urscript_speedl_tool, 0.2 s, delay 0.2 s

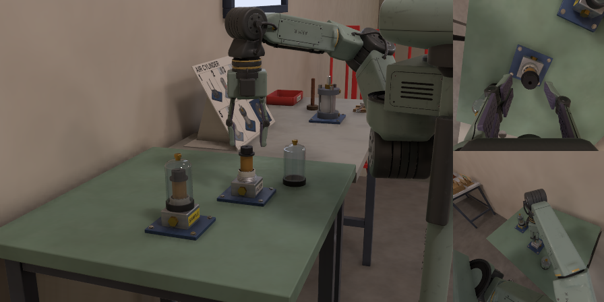R 41 295 1138, 0 100 0, -100 0 1, 55. Base. Camera 434, -1 28 96, 100 2 0

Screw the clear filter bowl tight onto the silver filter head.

speedl(in_tool([-0.030, -0.130, -0.031, -0.02, 0.00, -1.86]), a=5)
rq_move(89)
set_base([0.000, 0.000, 0.00])
